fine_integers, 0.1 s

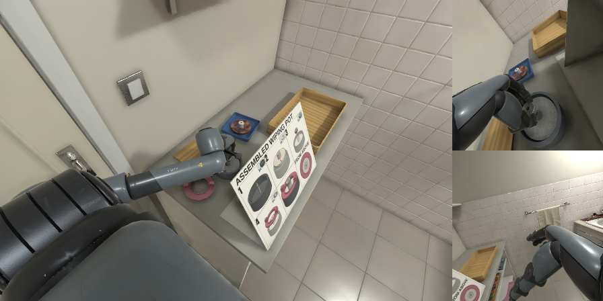R 485 -295 379, 45 65 -61, 88 -44 18, 96, tips 17 -13 122, 29 106 123, 6 107 125, -18 107 121. L 509 348 79, 4 -2 -100, -94 -34 -3, 25, tips 18 -25 124, 25 -67 125, 6 -67 125, -13 -41 60. Base. Head 38 49. Camera 111 47 695, 51 40 -76, 61 -79 0
48454,-29498,37913,-21182,-14384,-11817,9600,1685,-1260,12197,2906,10595,12350,560,10687,12460,-1797,10678,12109,50893,34760,7875,-25642,18002,-666,2544,1762,-2483,12368,2529,-6661,12484,560,-6693,12453,-1334,-4127,6001,0,0,0,6594,8618

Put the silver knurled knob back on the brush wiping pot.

48486,-29475,37902,-21185,-14385,-11812,9600,1683,-1259,12197,2905,10593,12350,560,10686,12460,-1797,10676,12109,50948,34787,7671,-25713,18042,-112,925,1803,-3692,12066,2529,-6004,12331,560,-6302,12339,-1336,-4236,5848,-4,0,2,6590,8616
